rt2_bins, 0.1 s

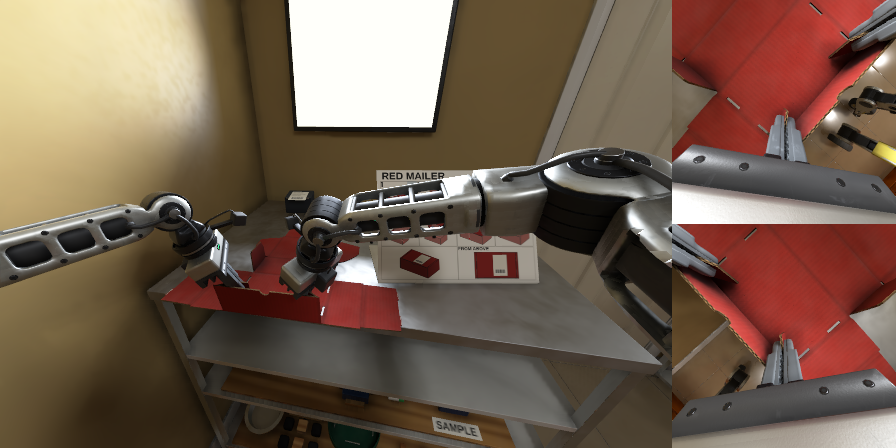R 495 55 923, 30 23 -93, 76 -65 8, 2. L 522 202 922, 18 -32 -93, -94 -32 -7, 2. Base. Camera 132 -2 1256, 90 -2 -43, -3 -100 0

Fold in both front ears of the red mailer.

0 128 126 128 128 128 128 255 127 126 128 128 128 128 255 128 128 128
